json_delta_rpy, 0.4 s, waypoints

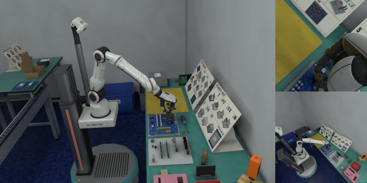R 610 -150 51, 0 -1 -100, 96 29 0, 7, tips 14 45 177, 30 84 178, 9 63 99, -14 58 88, -31 58 80. Base. Camera 513 -1717 1048, -7 89 -46, 100 3 -9

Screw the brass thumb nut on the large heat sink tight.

{"arm": {"position": {"x": 0.1, "y": 0.0, "z": 0.0}, "grip": 0.00, "thumb": {"thumb_x": -0.6, "thumb_y": 15.5, "thumb_z": -0.9}, "index": {"index_x": 2.4, "index_y": -15.4, "index_z": -2.8}, "middle": {"middle_x": 0.0, "middle_y": -0.1, "middle_z": -0.9}, "ring": {"ring_x": -0.1, "ring_y": 0.0, "ring_z": 0.0}, "little": {"little_x": 0.3, "little_y": 0.0, "little_z": 0.2}}, "base": {"forward": 0.0, "left": 0.1, "turn_left": 0.0}}
